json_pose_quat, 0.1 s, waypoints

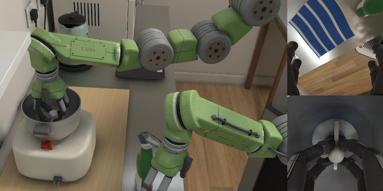R 632 -412 187, -1 0 -100, -79 62 1, 0, tips 19 -5 145, 18 10 145, -18 8 145, -18 -7 145. L 521 -15 197, 8 -4 -100, -94 -34 -6, 126, tips 18 74 147, 18 -74 147, -18 -74 147, -18 74 147. Base. Camera 921 388 925, -49 -62 -62, -81 58 6
{"right": {"position": [0.632, -0.412, 0.187], "rotation": [0.006, 0.438, -0.899, -0.001], "gripper": 0.000, "thumb": [0.019, -0.005, 0.145], "index": [0.018, 0.010, 0.145], "middle": [-0.018, 0.008, 0.145], "ring": [-0.018, -0.007, 0.145]}, "left": {"position": [0.521, -0.015, 0.197], "rotation": [0.007, -0.817, 0.575, -0.046], "gripper": 0.126, "thumb": [0.018, 0.074, 0.147], "index": [0.018, -0.074, 0.147], "middle": [-0.018, -0.074, 0.147], "ring": [-0.018, 0.074, 0.147]}, "base": [0.000, 0.000, 0.000]}

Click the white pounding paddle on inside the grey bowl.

{"right": {"position": [0.632, -0.412, 0.192], "rotation": [0.006, 0.434, -0.901, -0.002], "thumb": [0.018, 0.030, 0.117], "index": [0.018, -0.039, 0.102], "middle": [-0.018, -0.041, 0.100], "ring": [-0.018, 0.041, 0.100]}, "left": {"position": [0.520, -0.016, 0.198], "rotation": [0.008, -0.817, 0.575, -0.047]}}
